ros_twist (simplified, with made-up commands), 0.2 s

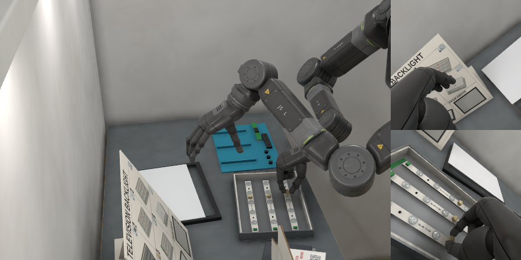R 343 -73 834, 9 -3 -100, 99 -8 10, 1, tips 16 36 124, 16 58 126, 6 45 63, -10 43 56, -22 42 51. L 553 64 1053, 0 0 -100, -100 0 0, 96, tips 15 12 123, 21 -106 124, 4 -106 125, -13 -107 122, -28 -104 102. Base. Camera 685 1439 1827, -5 -89 -46, -99 9 -5

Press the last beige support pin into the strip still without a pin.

right_twist: {linear: {x: 0.000, y: 0.000, z: 0.000}, angular: {x: 0.00, y: 0.00, z: 0.00}}
right_gripper: {position: 0.001}
right_thumb: {thumb_x: 0.000, thumb_y: 0.000, thumb_z: 0.000}
right_index: {index_x: 0.000, index_y: 0.000, index_z: 0.000}
right_middle: {middle_x: 0.000, middle_y: 0.000, middle_z: 0.000}
right_ring: {ring_x: 0.000, ring_y: 0.000, ring_z: 0.000}
right_little: {little_x: 0.000, little_y: 0.000, little_z: 0.000}
left_twist: {linear: {x: 0.000, y: 0.000, z: 0.000}, angular: {x: 0.00, y: 0.00, z: 0.00}}
left_gripper: {position: 0.096}
left_thumb: {thumb_x: 0.000, thumb_y: 0.000, thumb_z: 0.000}
left_index: {index_x: 0.000, index_y: 0.000, index_z: 0.000}
left_middle: {middle_x: 0.000, middle_y: 0.000, middle_z: 0.000}
left_ring: {ring_x: 0.000, ring_y: 0.000, ring_z: 0.000}
left_little: {little_x: 0.000, little_y: 0.000, little_z: 0.000}
cmd_vel: {linear: {x: 0.000, y: 0.000}, angular: {z: 0.00}}
